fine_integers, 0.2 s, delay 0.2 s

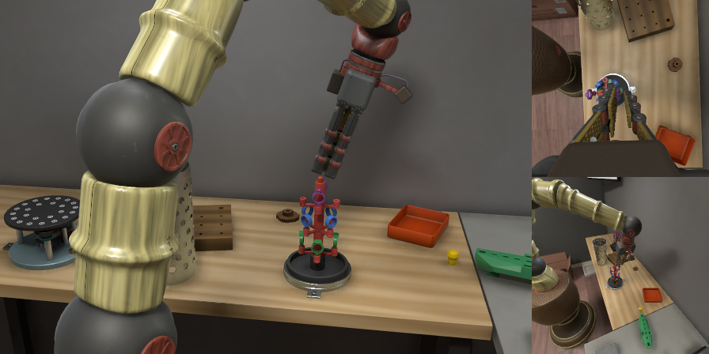R 476 -344 209, 5 31 -95, 95 -30 -5, 13. Base. Camera -527 -82 606, 91 -14 -38, -15 -99 0
47641,-34380,20884,-23491,-17027,-3294,1300,0,0,0

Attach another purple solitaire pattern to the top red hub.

51974,-29140,22039,-25666,-14583,-3283,1800,-7,3,0
